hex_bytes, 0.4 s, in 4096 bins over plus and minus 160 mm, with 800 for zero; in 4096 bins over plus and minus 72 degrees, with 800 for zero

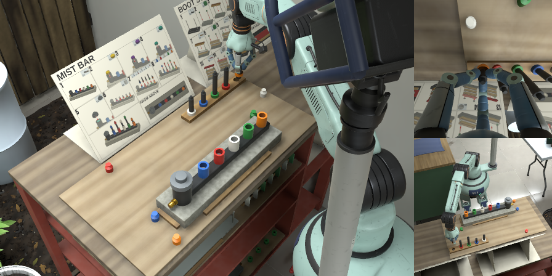R 110 979 1249, 0 100 0, -95 0 -31, 12, tips 0 -14 146, 12 7 146, -12 7 146. Base. Camera 1082, 0 73 68, 100 0 0

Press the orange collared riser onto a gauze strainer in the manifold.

C4086066F800800800FF980083C7E27BF7CF7DF83F7DC7D4800800800
